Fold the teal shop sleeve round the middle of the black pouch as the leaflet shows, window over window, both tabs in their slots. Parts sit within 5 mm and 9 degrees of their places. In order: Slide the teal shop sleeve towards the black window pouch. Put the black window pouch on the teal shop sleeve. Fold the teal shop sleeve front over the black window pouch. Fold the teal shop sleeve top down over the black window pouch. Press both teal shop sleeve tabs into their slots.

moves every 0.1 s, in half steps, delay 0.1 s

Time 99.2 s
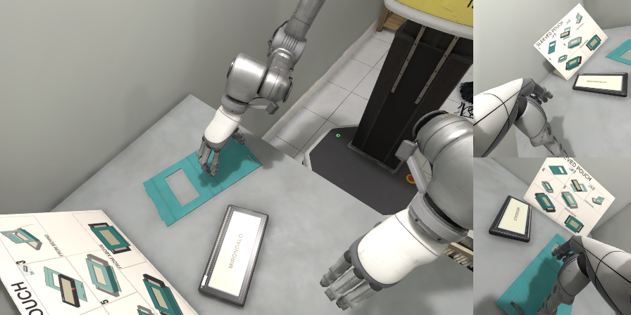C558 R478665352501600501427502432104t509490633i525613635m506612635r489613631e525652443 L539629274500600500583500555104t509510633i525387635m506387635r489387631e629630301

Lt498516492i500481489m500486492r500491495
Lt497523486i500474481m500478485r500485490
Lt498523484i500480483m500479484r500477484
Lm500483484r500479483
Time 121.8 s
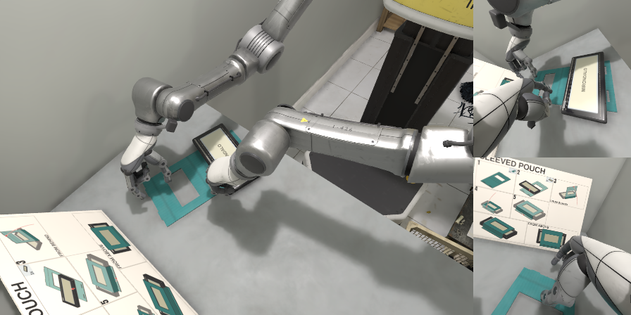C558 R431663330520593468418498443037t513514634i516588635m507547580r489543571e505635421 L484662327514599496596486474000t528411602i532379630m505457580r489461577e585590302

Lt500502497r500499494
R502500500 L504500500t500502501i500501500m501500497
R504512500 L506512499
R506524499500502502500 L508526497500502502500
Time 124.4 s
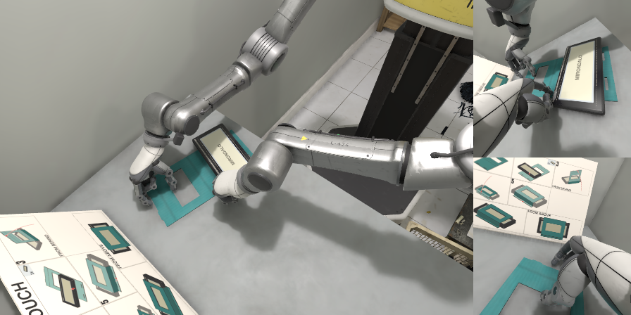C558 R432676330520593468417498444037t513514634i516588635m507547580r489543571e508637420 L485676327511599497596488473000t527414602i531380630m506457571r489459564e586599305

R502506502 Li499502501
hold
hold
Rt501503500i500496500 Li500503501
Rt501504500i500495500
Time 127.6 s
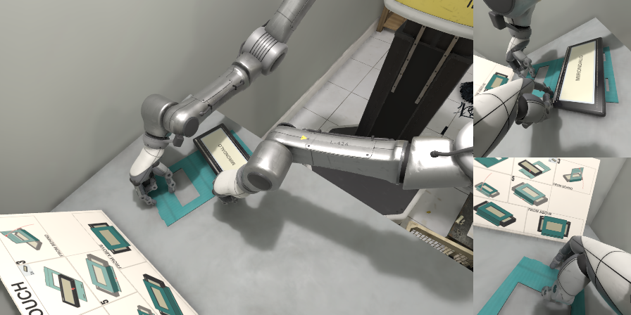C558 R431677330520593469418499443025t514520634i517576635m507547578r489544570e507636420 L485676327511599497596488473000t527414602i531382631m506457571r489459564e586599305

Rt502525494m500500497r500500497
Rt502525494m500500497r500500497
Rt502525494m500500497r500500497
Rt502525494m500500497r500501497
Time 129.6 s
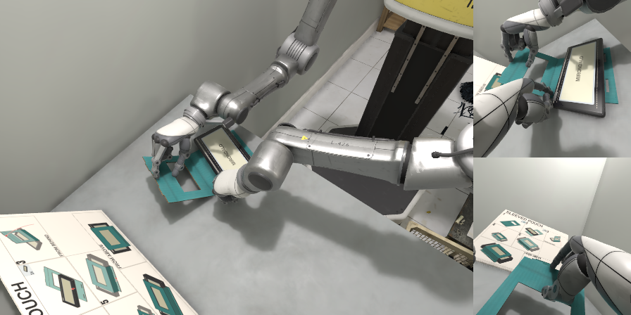C558 R441656337466566433442429460026t514521634i516576635m507549568r489547560e535656439 L485676327511599497596489473000t527414602i531382631m506457571r489459564e587599305

R511496505495498507500t502524494 Li499501501
R493506493507498489500t502524494
R480516482515500476500t502524494
R475520479521500469500t502524494 Li499501500
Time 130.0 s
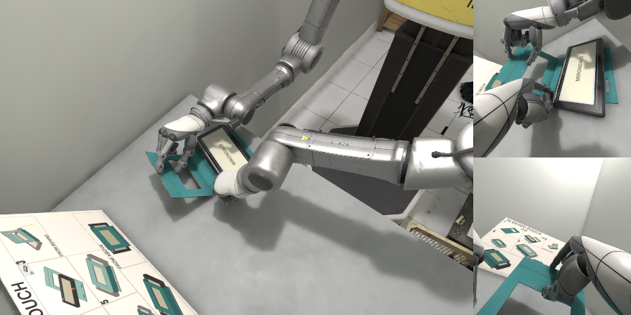C558 R443655338461560430448423463026t514521634i516577635m507549568r489547560e537657441 L485676327511599497596489473000t527414602i531382632m506457571r489459564e587599305

R478518483521500471500t501522495i503479494m500499501r500499501 Li499500500
R482516486517500476500t500511498i501491498m500499505r500498504
R487512490514500480500t499499500i500505500m500498511r500496508
R487512491514500482500t499494500i500510500m500500508r500498507
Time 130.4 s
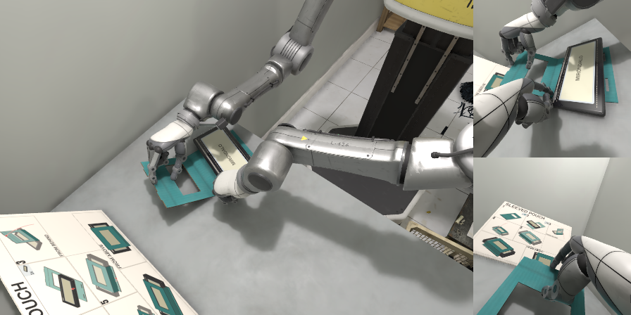C558 R438660335476576439433442454025t514521634i516577635m507548569r489546562e529653436 L485676327511599497596489473000t527414602i531382632m506457571r489459564e587599305

R489514491514502484500t499493500i500511500m500500507r500499506 Li499500500
R489518489518504486500i500507500r500500504 L502500500
R493518489523508489500t500498500i500502500 L502498500
R497512490524510497500m500500501e488484465 L500496502
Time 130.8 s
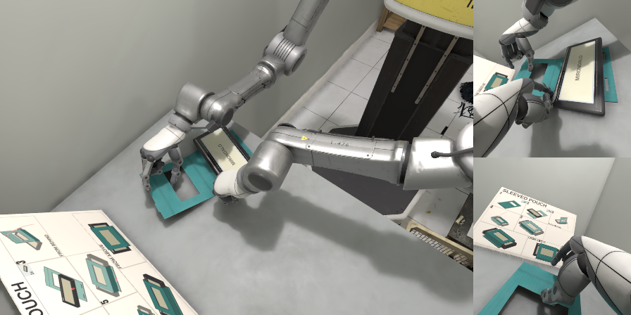C558 R435664333485584448427455449036t513515634i516587635m507547579r489543570e523650432 L485676327511599497595488473000t527414602i531381631m506457571r489459564e586599305

R501504494518508502500e492488481 L502496502i499500499
hold
hold
Li501500500
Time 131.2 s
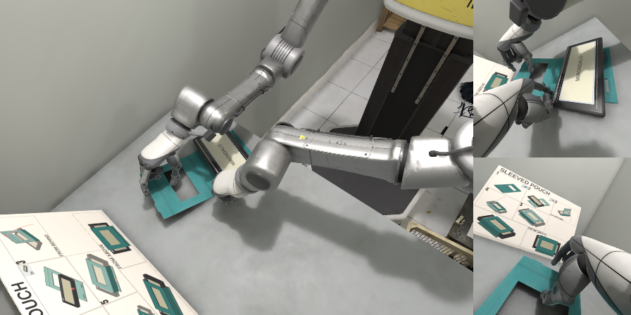C558 R434667332484590460423463448036t513515634i516587635m507547580r489543571e522648428 L484676327513599497595487473000t527414602i530382631m506457571r489459564e586599305

hold
hold
R496500497511500489500 L502488500500502500500
R487504491521502477500 L500476500
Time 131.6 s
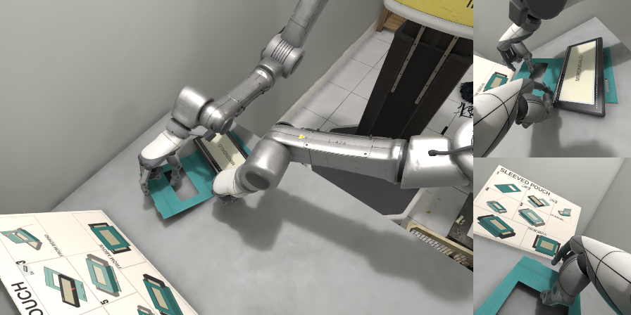C558 R434667332484590460423464448036t513515634i516587635m507547580r489543571e522648428 L485676327513599496595487473000t527414602i531381631m506457571r489459564e586598306

R483502490527504471500 L505468505509494505500e512492484
R483504490526504469500 L518468514522484512500e538506467
R485504490528502466500 L544482535534474518500
R489504491528500464500i500498500 L566500561545466521500
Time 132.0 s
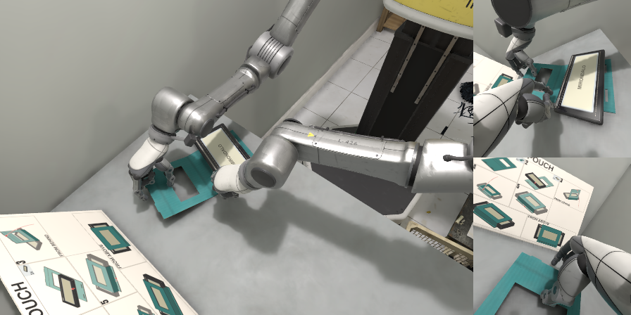C558 R431669330504597477417491445036t513515634i516587635m507547580r489543571e512640420 L486670329507600506597494479000t527414602i531382631m506457571r489459564e589597302

R491502493526500465500t500499500i500495500 L573516574551464520500
R494502497522500467500i500492500 L569524572553464520500
R500504500517500474500i500490500 L549532557548470516500
R504504503512500482500t500504500i500496500 L531534537542476511500
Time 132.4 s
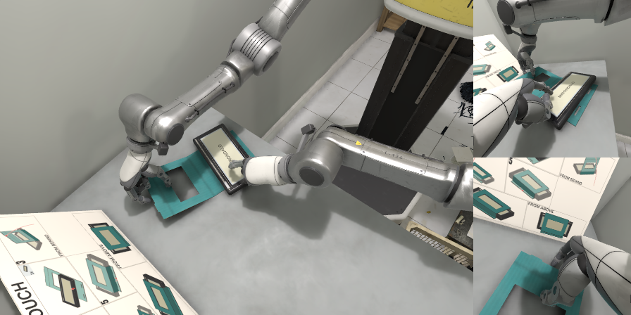C558 R430671330529596494419521446034t513514634i516581635m507547580r489543571e502624408 L499673345488591539599511505000t527414602i531382631m506457571r489459564e612619299

R504502503507500491500t501520497i502484496m500500498r500500498 L512524519527488507500
Rt500501500i500498500m499500500r500500501 L505518507
R504494502498500502500t500499500i500497500m500500501r500500501 L504516502
R504492503497500506500t499497501i499501502r500500501 L508524501
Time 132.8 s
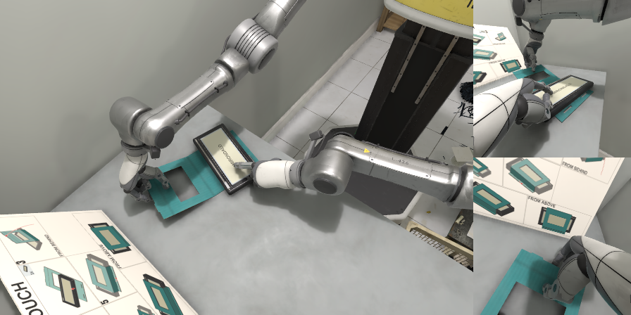C558 R431671330534594498420528447020t514523633i517571634m506547579r489543571e499619404 L500677348481583552598514514000t527414602i531382631m506457571r489459564e621630305

R504490503497500508500t501504500 L510526501
R504488502495500509500t501505500i500496500 L510528501i498502501
R504490502493500507500t501506500i500495500 L508524499i496502502m500500497
R502490502493500509500i500494500 L506522499499498494500i496503502
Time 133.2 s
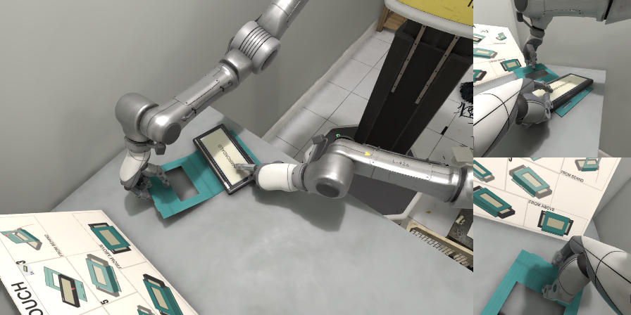C558 R431669330529596495419522446019t514524634i517570636m507547580r489543571e501622406 L501680348478583552598517514000t527414602i534377629m506457572r489459564e622632306

R502490502495500509500t501504500i499500500 Li495505503
R502490500495500509500t501504500 L506520501i494506503m501500497
R502490500495500509500t501504500 Li494507503m501500496
R502490502495500507500t501504501i500501500 Li493509504
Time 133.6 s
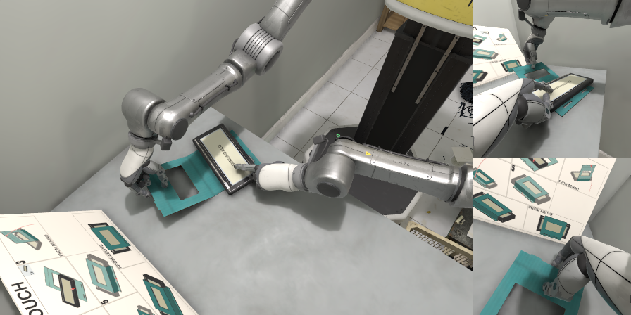C558 R431668330524597492418515445014t515528634i516569636m507547581r489543571e503626409 L501680348478583551597517514000t527414602i534376629m505456571r489459564e623633307

R502490500495500507500t501504501 Li493510504
R502492502493500509500t501505500 Li492509504
R506492503488500518500t501507500 Li492509504
R511494505481500528500t501507499 Li492510504m501501496
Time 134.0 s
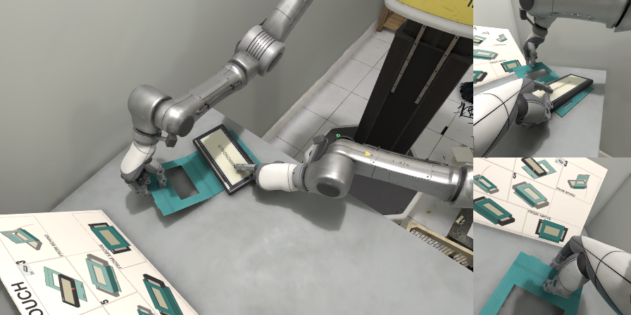C558 R431666331518598488417508445011t515532635i516570636m507547581r489543571e504630412 L501680348477583551597518514000t527414602i534377630m506456570r489459564e623633307

R513496507476500535500t501507499
R513500507476500537500t501508499
R513502507474500537500 Li492511504m501501497
R513504507474500537500t501508499
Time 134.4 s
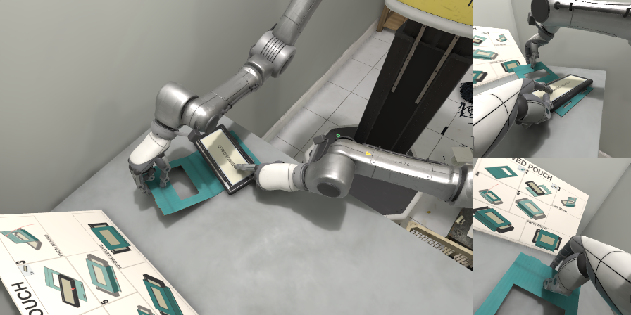C558 R432664331493596472419478446009t516536635i516576637m507547581r489543571e513641421 L501680348477583551597518514000t527414602i533377630m506456568r489459564e623633307

R511504509476500535500t501506500e547540541 Li491512504m501501498
R511504507478500535500e537532540 Li491513504
R509504505478500533500t501504500e538526530 Li491514504
R511506505476498533500t501511495i502486496m500500499r500500499e548524512 Li491515504
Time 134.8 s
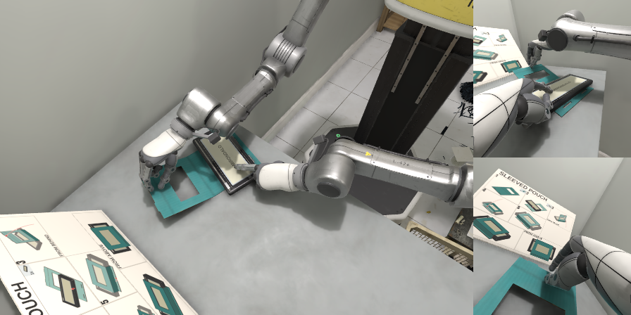C558 R433665332470585457428451452000t517544635i516570636m507547581r489543571e523649429 L501680348477583551597518514000t527415602i532378630m506456568r489459564e623633307

R509506505478498531500t503527487i505470488m500500496r500500497e561522491 Li491517505m500501498
R510506503481500528500t500499501i500498501m499500500r500500501e565518470 Li491517505
R506504501488500518500i499501502m500500501r500500501e545510470 Lm500501499
R504504500i498500501m500500502
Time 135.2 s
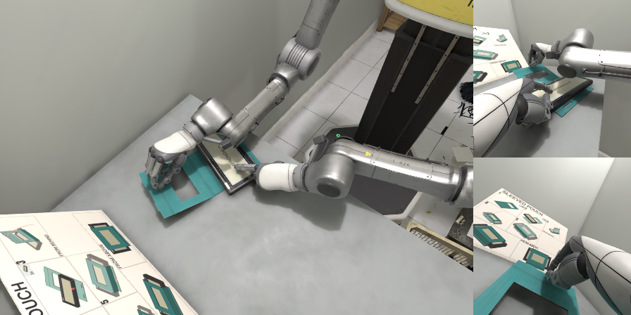C558 R435665333454571446440431460000t518549633i518563635m506547579r489543571e534654430 L501680348477583551597518514000t527415602i532378629m506457568r489459564e623633307

Ri500495500 Li490518505
Ri500495500 Li490519505
Ri500495500
Rt501506498i501492498
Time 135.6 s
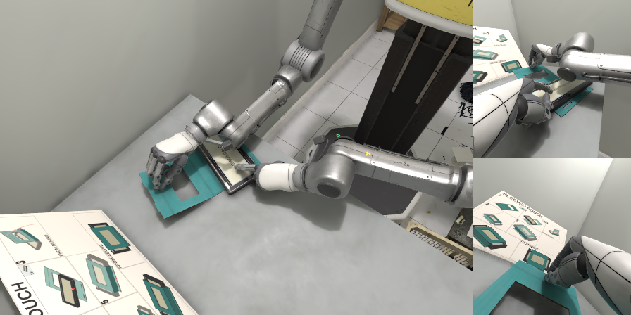C558 R434665333454570445441430461000t518545635i517560636m507547580r489543571e536654428 L501680348477583551597518514000t527415602i532378629m506457568r489459564e623633307

R500500500t502523490i504478490m500500498r500500498 Li490519506m501500500
Rt503529486i505473486m500500496r500500497 Li490520506
R500500500t502519492i503482492r500500497
Rt502509496i501491496m500500497r500500497 Li490522506
Rt500501499i500498499m500500497r500500497 Li490523506
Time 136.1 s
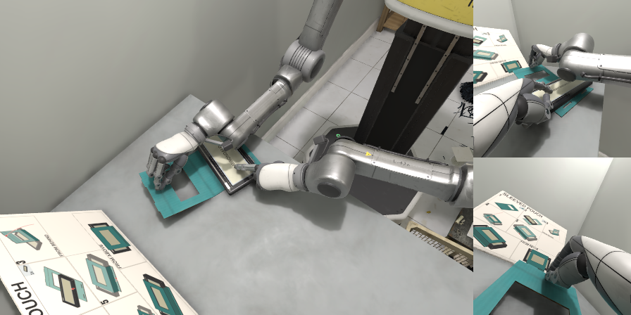C558 R434665333454569445441430461000t518548634i519558636m507547577r489543569e536654428 L501680348477583551597519514000t527415602i532378629m506457569r489459564e623633307

Rm500500497r500500497 Li490524506
R498496498503500494500m500500497r500501497
R495492495510498481500 Li490525506m500501500
R493488495517496470500t500499499i500501500r500501500 Lm500501500
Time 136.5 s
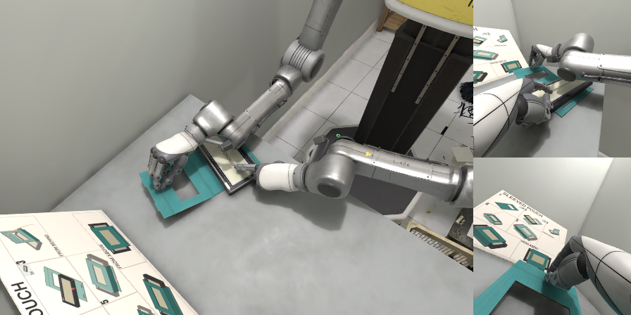C558 R434665332455571445440431460000t518546634i518559635m507547573r489544565e535654428 L501680348476582551597519514000t527415602i532378630m506457569r489459564e623633307

R494492497520498467500t498486501i499513502m500500502r500500503 Li490526507m499500500
R496494497522498467500t495472500i498526501r500499506e414460518 Li490526507
R495496495522498467500t495470500i498528500m500498505r500499506 Li490527507m500499500
R493498495522498467500i499519499m500498505 Lm501500500
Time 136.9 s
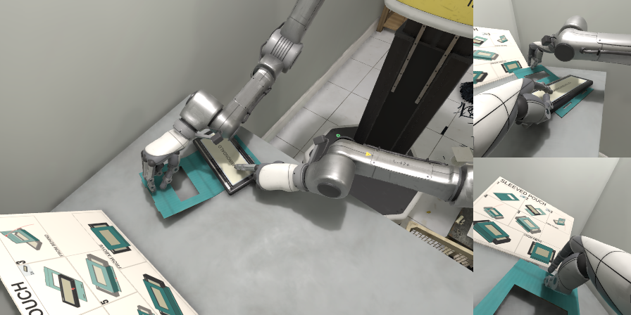C558 R434664332472585455427451452010t516533635i517571637m507547574r489544567e519648435 L501680348476582551597519515000t527415602i532379630m505457569r489459564e623633307

R491500493522500467500m500500505r500500502 Li489527506
R491504493521500471500i500502500
R491506493517500478500
R493508495514500484500i500499500
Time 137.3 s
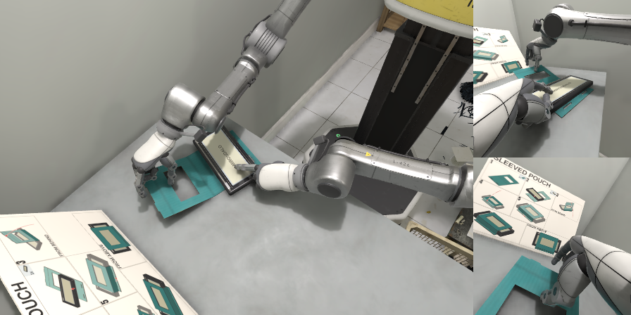C558 R433666331493595468419476446039t512513634i516589636m507546580r489543571e507639431 L501680348476582552597519515000t527415602i531380631m506456569r489459564e623633307

R494506497511500489500t500501500 Li490527506
R498504498507500493500i500499499
R500502500i500499499
R500500498503500496500t500501500 Li489528505
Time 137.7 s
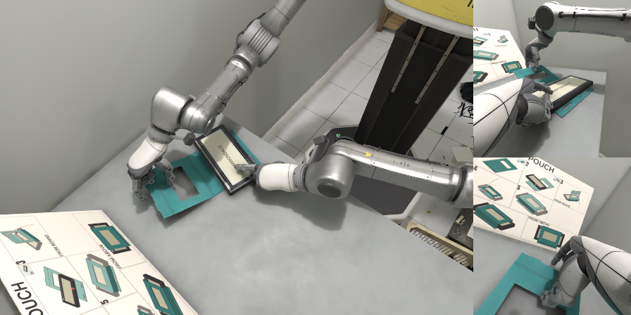C558 R431668331502597476418488445038t512513634i516588636m507547580r489543571e503635427 L501680348476582552597519515000t527415602i532380631m506456569r489459564e623633307

R498502496509500489500
R493502495512500482500
R493504495514500480500 Li490529505
R493504495515500478500t500501500i500496500
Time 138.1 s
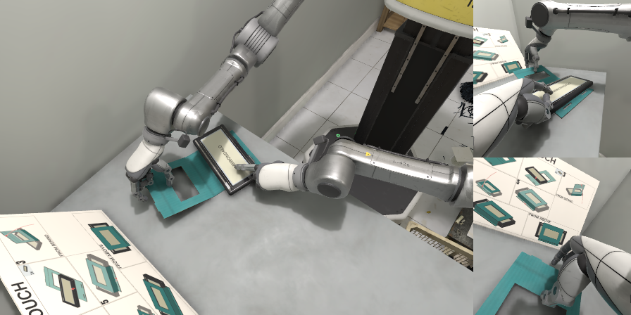C558 R431668330509598481417497444037t513514634i516588635m507547580r489543571e501632424 L501680348476582552597519515000t527415602i531380631m506456569r489459564e623633307

R493506495519500474500t501504500i500493500
R496504497519500474500t501508500i500490500
R502504500515500478500t501509500i500489500 Li490529505
R506504501510500487500t501508500i500495500
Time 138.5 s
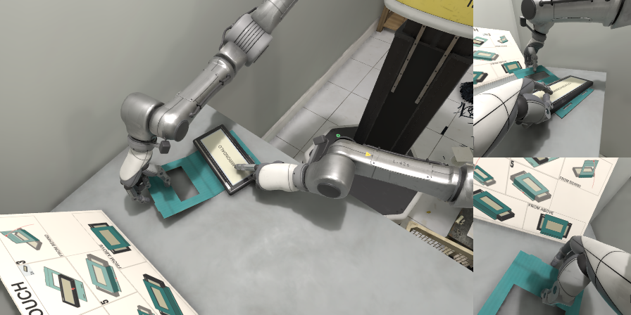C558 R430670330527596493419519445030t513518634i516581635m507547580r489543571e496622414 L501680348476582552597520515000t527415602i531381631m506456569r489459564e623633307

Rt501507500i500496500
Rt500507499i501490498m500500499r500500499 Li490530505
Rt500498500i500499500m500501500r499500500
Rt500499500i500498500m500500501r500500501 Li490530506
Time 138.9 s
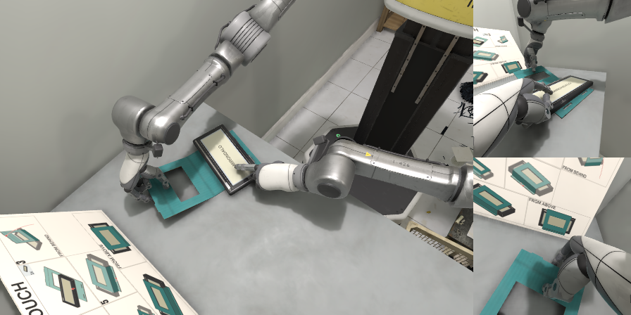C558 R431671330533595497420526446017t515527634i516573635m507547580r489543571e495618411 L501680348476582552597520515000t527415602i531381631m506456569r489459564e623634307

Rt500502501i499499501r500500501
Rt501503500
Rt501504500i500496500
Rt501505500 Li490531506
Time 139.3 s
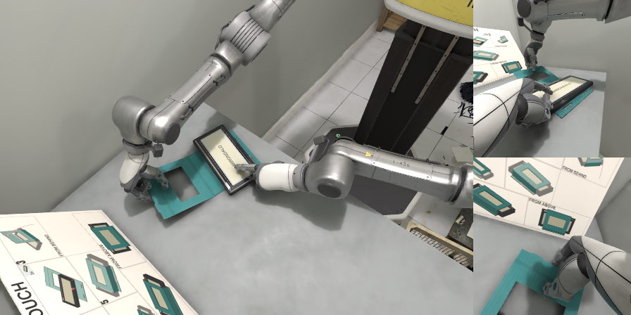C558 R431671330532595497420526446014t515528634i516570635m507547581r489543572e495618411 L501680348476582552597520515000t527415602i531380631m506456569r489459564e623634307

hold
Rt500505499i501493499m500500499r500500499
Rt502520493i504478492m500500497r500500497 Li490531505
Rt503532487i506467485m500500496
Rt502527490i504474489r500500497
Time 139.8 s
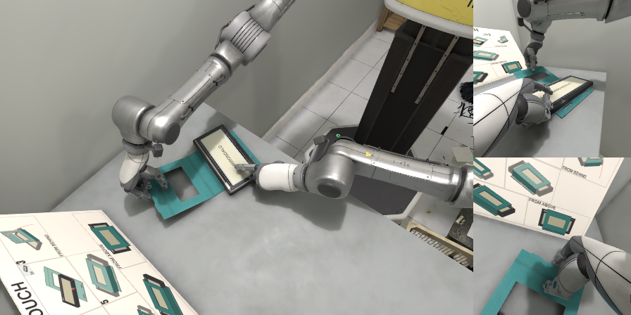C558 R431670330532595497420526446008t516532634i517566635m507547579r489543571e495618410 L501680348476582552597520515000t527415602i531381631m506456569r489459564e623634307

Rt501521493i503482493m500500497r500500497 Li490531505
Rt500513495i501484493m500500497r500500497
Rt499505499i497487495m500500497r500500497
Rt500514494i501477488m500500497r500501497
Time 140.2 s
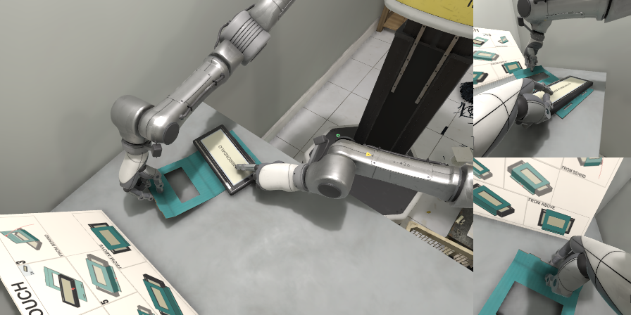C558 R431670330533594498420527446000t518543631i522560634m507547576r489543567e494618410 L501679348475582552597520515000t527415602i531382631m506456569r489459564e623634307

Rt502525488i505467480m500500497r500501497
R504500502495500507500t502527486i506467479m500500497r500501497
R506494503490500515500t503529485i508465479m500500497r500501497
R509490505485500522500t503530485m500501497
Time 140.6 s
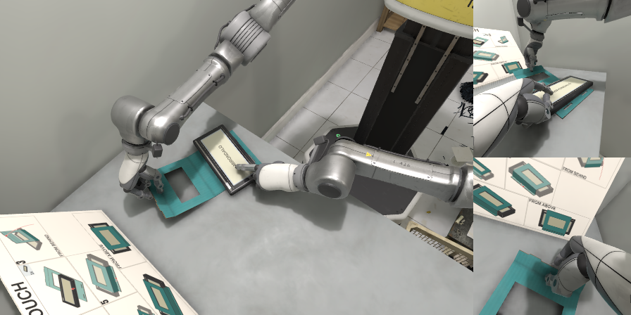C558 R431670330531595497420525446000t518543631i518558633m507547571r489544563e495619411 L501680348475582552597520515000t527415602i531382631m506456569r489459564e623634307

R509488507483500524500t503529485r500501499
R509490507481500526500t503529485m500501498r500502499
R509490507479500529500t503529485m500501499e523546554
R509492507478500531500t503529485
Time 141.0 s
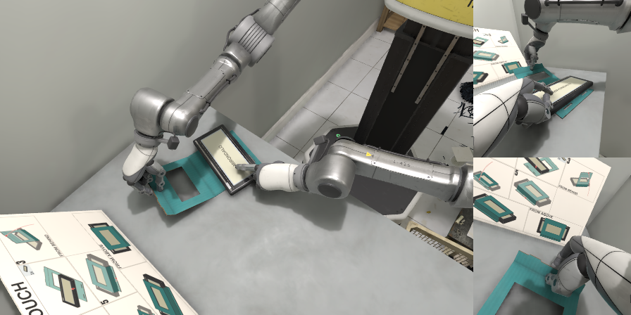C558 R432668330518598489417509444000t518544631i518557633m507548569r489546561e499628421 L501679348475582552597520515000t527415602i531382631m506456569r489459564e623634307

R509494507476500533500t503529485i508466478
R507496505479500529500t503529485
R504498502t503529485
Rt503529485
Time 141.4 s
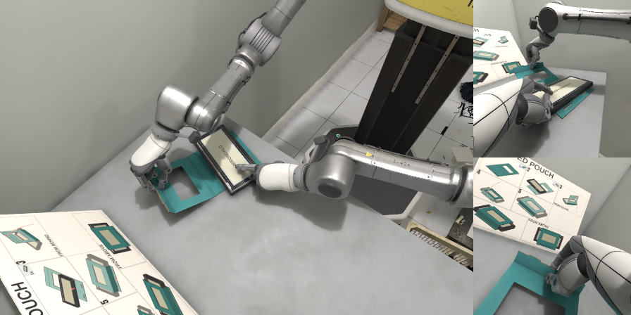C558 R433666331495596473419481445000t518544631i518557634m507549568r489547560e505637430 L501679348475582552597520515000t527415602i531382631m506456569r489459564e623634307

Rt502529485 Li491529505
Rt502529485
R502500502493498509500t502529485
R504500503485498522500t502528485
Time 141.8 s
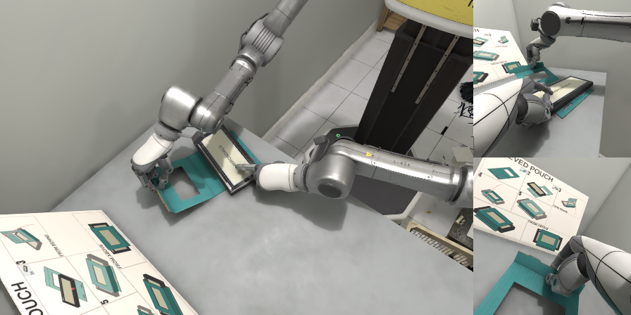C558 R433666331493596472419478446000t518544631i518557634m507549568r489547560e505638431 L501679348475582552597520515000t527415602i531382631m506456569r489459564e623634307

R507500505478500531500t502528485
R509500505474500535500t502528485
R507502505474500535500t502528485i508465477
R507502505476500535500t502528486
